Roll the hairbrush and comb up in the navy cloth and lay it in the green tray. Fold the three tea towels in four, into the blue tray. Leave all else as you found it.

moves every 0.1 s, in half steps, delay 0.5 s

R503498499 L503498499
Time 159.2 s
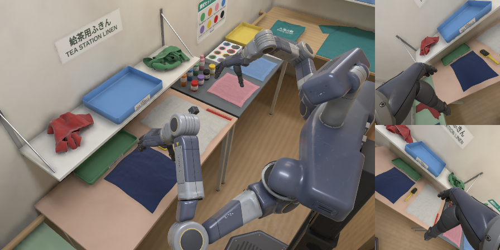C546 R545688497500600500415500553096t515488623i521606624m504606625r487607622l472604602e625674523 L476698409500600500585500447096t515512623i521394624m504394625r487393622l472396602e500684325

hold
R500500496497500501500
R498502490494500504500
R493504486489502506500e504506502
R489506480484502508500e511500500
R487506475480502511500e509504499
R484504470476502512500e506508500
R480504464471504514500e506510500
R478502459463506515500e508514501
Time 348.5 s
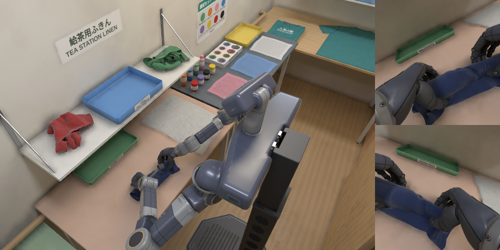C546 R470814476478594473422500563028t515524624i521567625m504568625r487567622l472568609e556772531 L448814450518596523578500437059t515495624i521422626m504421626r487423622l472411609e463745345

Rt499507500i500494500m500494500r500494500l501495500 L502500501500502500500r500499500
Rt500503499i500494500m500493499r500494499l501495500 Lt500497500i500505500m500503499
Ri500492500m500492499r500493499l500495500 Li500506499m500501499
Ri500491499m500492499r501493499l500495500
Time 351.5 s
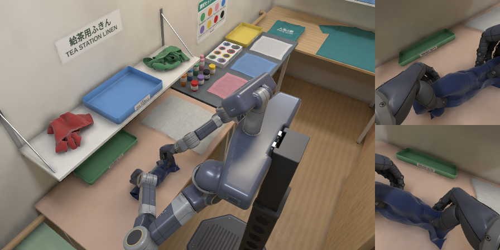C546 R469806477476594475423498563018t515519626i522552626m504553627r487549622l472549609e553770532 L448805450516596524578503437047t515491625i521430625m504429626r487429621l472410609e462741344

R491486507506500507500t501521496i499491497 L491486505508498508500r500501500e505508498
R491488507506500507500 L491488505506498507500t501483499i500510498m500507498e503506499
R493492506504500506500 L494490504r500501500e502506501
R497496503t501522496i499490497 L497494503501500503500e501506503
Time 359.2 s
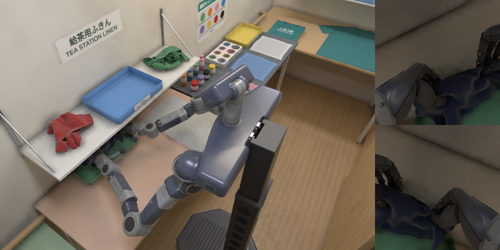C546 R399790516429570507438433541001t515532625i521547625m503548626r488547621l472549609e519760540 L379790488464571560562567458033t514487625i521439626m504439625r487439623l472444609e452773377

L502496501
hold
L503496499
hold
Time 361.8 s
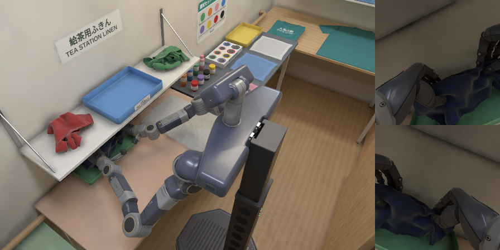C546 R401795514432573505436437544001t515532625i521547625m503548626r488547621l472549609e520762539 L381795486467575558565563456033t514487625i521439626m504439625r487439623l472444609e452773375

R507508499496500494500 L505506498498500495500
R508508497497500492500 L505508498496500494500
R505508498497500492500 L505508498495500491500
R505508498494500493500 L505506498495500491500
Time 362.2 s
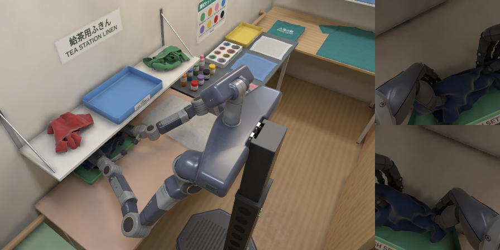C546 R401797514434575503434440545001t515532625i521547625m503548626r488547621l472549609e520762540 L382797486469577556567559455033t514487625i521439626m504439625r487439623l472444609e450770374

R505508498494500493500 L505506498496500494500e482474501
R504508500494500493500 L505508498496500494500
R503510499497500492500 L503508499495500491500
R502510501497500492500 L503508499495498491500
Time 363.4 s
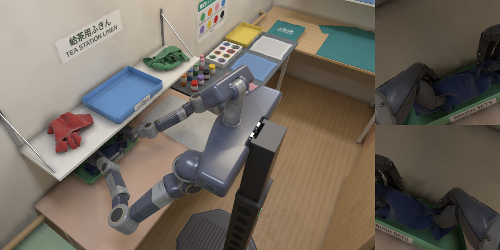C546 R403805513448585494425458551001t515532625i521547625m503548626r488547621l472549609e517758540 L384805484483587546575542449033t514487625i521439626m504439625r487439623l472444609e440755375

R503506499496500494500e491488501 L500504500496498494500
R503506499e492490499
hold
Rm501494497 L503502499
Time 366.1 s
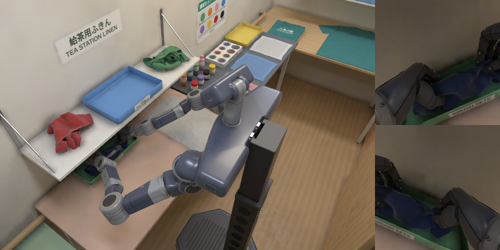C546 R403807513456589488422468554001t515532625i521548625m504548626r488547621l472549609e514754541 L384807484491591540579531447033t514487625i521438626m504438625r487439623l472444609e434745379

Rt500486500i500526501m500521500r499530502l499523501 Lt501506500i500480500m500480501r500479500l499474501
Rt499482501i499526500m501524501r500521500l501522499 Lt500511500i500477499m500477500r500477499l501478499
Ri499517499m501515500r501509499 Lt500511500i500483499m500485499l502485497
Rt500495500m500509499r501504499l502508499 Li500492499m500493499l502492498
Rr500503499
hold
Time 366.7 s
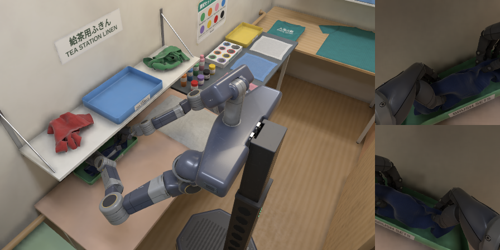C546 R403807513456589488422468553014t515530624i522560626m504559625r487565623l470564611e514754541 L384807484491591540579531447042t515484625i521428626m504426626r487426623l469427612e434745379

Ll500498499
hold
hold
hold
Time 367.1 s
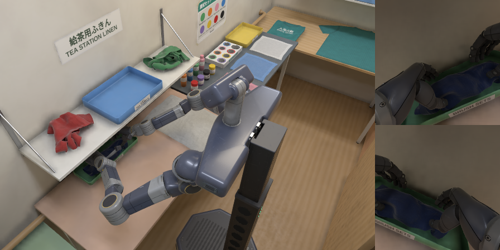C546 R403807513456589488422469553044t515517625i521577625m504575625r488576622l472579610e514754541 L384807484491591541579531447068t515495625i521411625m504411626r487411621l472412609e434745379

hold
hold
hold
hold
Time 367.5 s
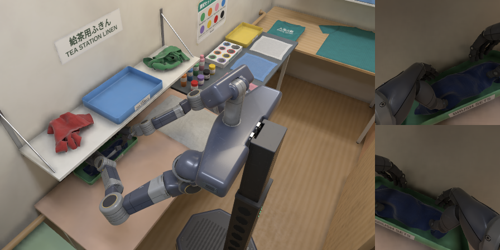C546 R403807513456589488422468553045t515517625i521577625m504577625r487577621l473580610e514754541 L384807484491591541579531447069t515495625i521411625m504411625r487411621l472409608e434745379

hold
L504500500
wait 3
R504494502501500503500 L502490501501500503500
R506486500 L503480499502502505500
R509472499504500506500 L505466498504502506500
R510458498505500509500 L507454499505500509500
R513454495505500509500 L512452496505500509500
R518456492504498506500e509486515 L516454493504500506500
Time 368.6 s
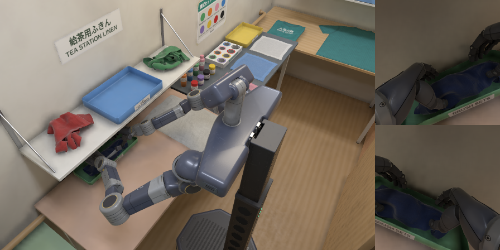C546 R403807513456589489422468553045t515517625i521577625m504577625r487577621l473580610e515754541 L384807484491591541579531447069t515495625i521411625m504411625r487411621l472409608e435746379

R527464487e510482517 L524462488502500501500
R537472485499500497500 L535470484499500497500
R541478480497500497500 L540478482497500497500
R543482481497500497500 L543484481497500497500e505484476
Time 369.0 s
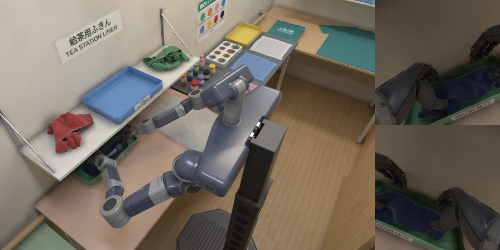C546 R404799513451587492424462552045t515517625i521577625m504577625r487577621l473580610e517753543 L385798484486589544576538448069t515495625i521411625m504411625r487411621l472409608e436746374

R543488479497500497500 L545488480e508488475
R543490479497500497500 L543490479499500497500e512496477
R539494479 L541494480499502497500
R533496483499500497500 L537496483499502497500
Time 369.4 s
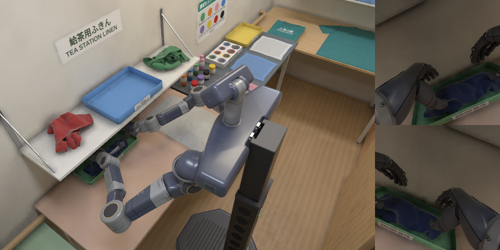C546 R410793510451587491423462552045t515517625i521577625m504577625r487577621l473580610e520751546 L390792481486589544577538448069t515495625i521411625m504411625r487411621l472409608e438744369

R527498487 L527498487499500497500
R518498492e503496503 L518500492
R510500498 L510500496
hold
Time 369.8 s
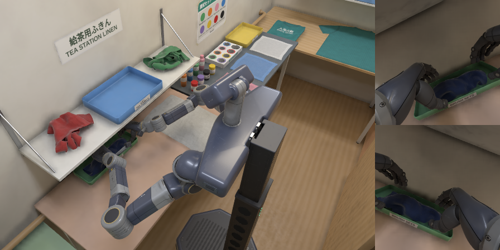C546 R420790505453588490423465553045t515517625i521577625m504577625r487577621l473580610e524751548 L400789476488589543577536447069t515495625i521411625m504411625r487411621l472409608e441743363

L502498501
R503498499
hold
hold
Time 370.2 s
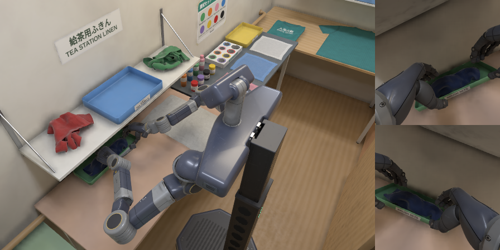C546 R424790503454588489422466553045t515517625i521577625m504577625r487577621l473580610e525752549 L404790474489590543578535447069t515495625i521411625m504411625r487411621l472409608e442744360

B499498500
B495492500
B489483500
B484474500
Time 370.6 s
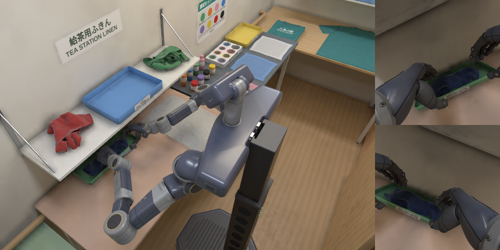C546 R424790502454588489422466553045t515517625i521577625m504577625r487577621l473580610e525752549 L404789474489590543578534447069t515495625i521411625m504411625r487411621l472409608e442744360

B479466501
B475459501
B471454500
B468449500
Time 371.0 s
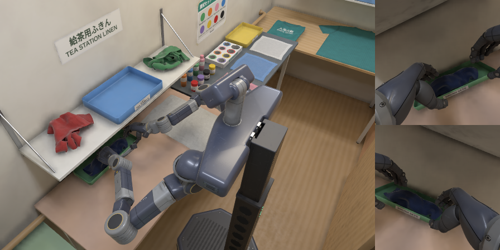C546 R426790504454588489422466552045t515517625i521577625m504577625r487577621l473580610e529751551 L407790475490590543578534447069t515495625i521411625m504411625r487411621l472409608e446744362

B467446501
B466444501
B465444501
B466445501
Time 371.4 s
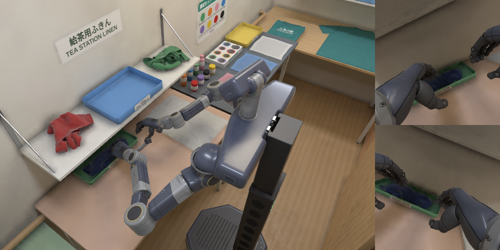C546 R446790513454588489422466553045t515517625i521577625m504577625r487577621l473580610e547751560 L426789485489590543578535447069t515495625i521411625m504411625r487411621l472409608e465744371

L503498499 B468448500
B470452500
B473457501
B477463501
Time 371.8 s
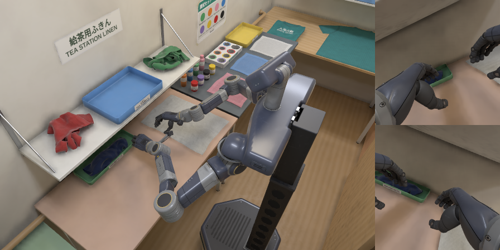C546 R471790526454588489422466552045t515517625i521577625m504577625r487577621l473580610e573752573 L452789497489590543578534447069t515495625i521411625m504411625r487411621l472409608e491744384

B481470500
B486478500
B492487500
B497495500
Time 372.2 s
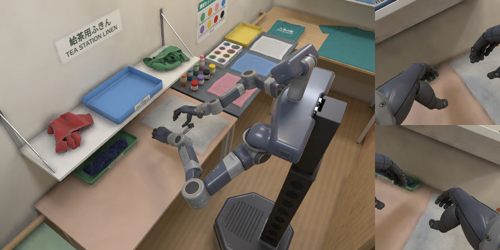C546 R494790537454588489422466552045t515517625i521577625m504577625r487577621l473580610e595752584 L475789509489590542578535448069t515495625i521411625m504411625r487411621l472409608e513744395

hold
hold
hold
hold
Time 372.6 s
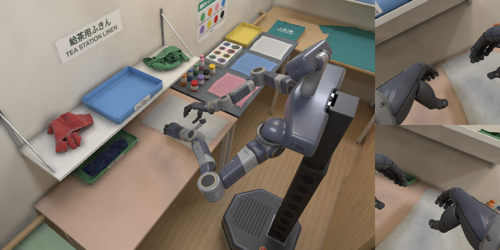C546 R506790543454588489422466552045t515517625i521577625m504577625r487577621l473580610e606752590 L486789514489590542578535448069t515495625i521411625m504411625r487411621l472409608e524744400

hold
hold
hold
R502500501t500502500i500499500m500499500l500501500 Li500501500m500501500r500501500l501503501
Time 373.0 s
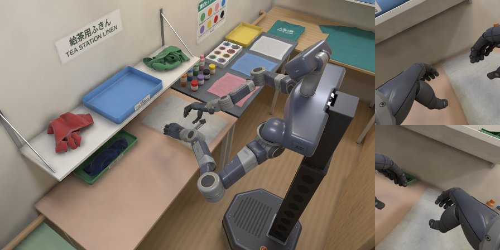C546 R505790542454588489422466552045t515517625i521577625m504577625r487577621l473580610e606752590 L485790513489590543578534448069t515495625i521411625m504411625r487411621l472409608e524744400

R507498514501500498500t500503500r500496500l500495500 L501498507498500499500t500492500i500509500m500509500r500510500l501512501
R512498529502502494500t500508499i500497500m500498500 L502498516496500500500t500489500i500512500m500512500r500512500l500514501
R517500548501502492500t500501500i500499500m500499500 L501498524492500499500t500490500i500512500m500512500r500512500l500511500
R520500562502502490500t500505499i500496500m500498500e529472525 L499500530488498497500t500490500i500505500m500506500r501505500l500503500
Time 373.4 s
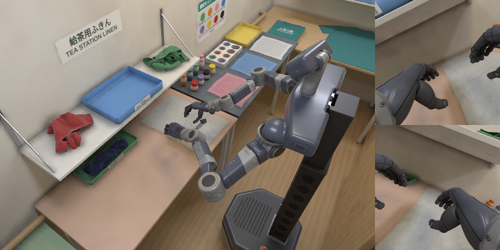C546 R505790543454588489422466552045t515517625i521577625m504577625r487577621l473580610e606751590 L486789514489590543578534448069t515495625i521411625m504411625r487411621l472409608e525744400

R520502567503502486500t500499500i500498500m500497500e526464526 L497502533488498497500t500497500i500505500m500505500r500504500l500502500
R520504567503504486500t500503500i500498500m500499500e523464523 L497504533488498497500t500497500
R521506565503504486500t500498500m500498500 L494506530488498497500i500502500r500502500
R520508562504502484500m500499500 L494508530486498497500t500492498i500504499m500502499
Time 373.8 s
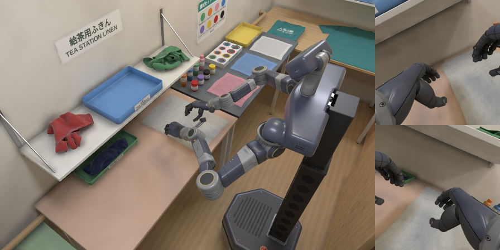C546 R508790550458590490421469553038t515522624i521575625m504575625r487573621l473575610e609750592 L485790517490592538578531446046t515485625i521424625m504424626r487424621l472424609e522742404

R517512563502502484500t500498500 L495512533486500497500t500498500i500501500m501500500
R516514565502504484500e511470511 L495516533486500497500
R515518563505504483500 L492520529484498496500m500499500e484482565
R513520562506504481500 L490522528483498495500i500499500e487484568
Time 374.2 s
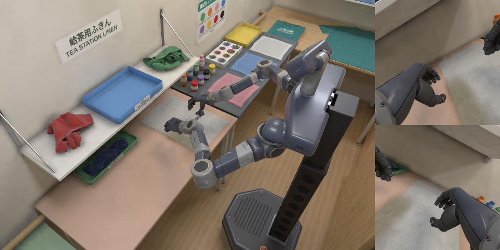C546 R512791563466594493419475554034t515524624i521572625m504573625r487573621l473575610e615742597 L484791524491595531580525445038t515481625i521427625m504428626r487427621l472425610e516737415

R512524559504504480500 L490526528483498495500e491492568
R509530556504504480500 L491534527482498497500e495498569
R506542548503502482500 L490542524484498498500
R504550538502502486500 L491548518486500497500
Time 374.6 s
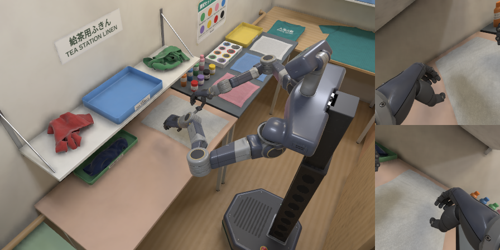C546 R515795578479598496418484555035t515522624i521572625m504572625r487573621l473575610e618736600 L482795530495598519581516443036t515479625i521428625m504428625r487427621l472425610e512733427

R502552522502500490500 L495552511491500496500
R501548509503500493500 L498550504494500498500
R502538501 L501538498496500500500e505516519
R503526499 L502524496e503508514
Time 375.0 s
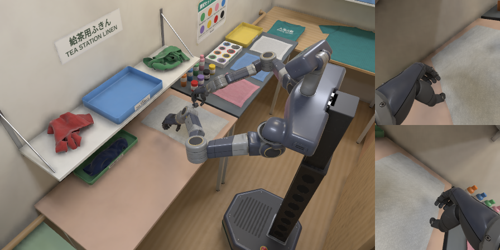C546 R518803591494600499418495557036t515522624i521572625m504572625r487573621l473575610e617734600 L480803536498600506582505443036t515479625i521428625m504428625r487427621l472425610e511733441

R503512499500500500500 L503510499
hold
hold
L501500498
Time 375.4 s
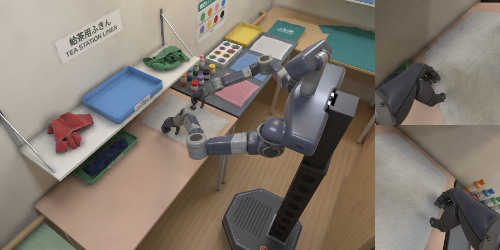C546 R518813594500600500418500557036t515522624i521572625m504572625r487573621l473575610e614739598 L479814537500600500582500443036t515479625i521428625m504427625r487427621l472425610e512737447

hold
hold
R501498498
hold
L501498498
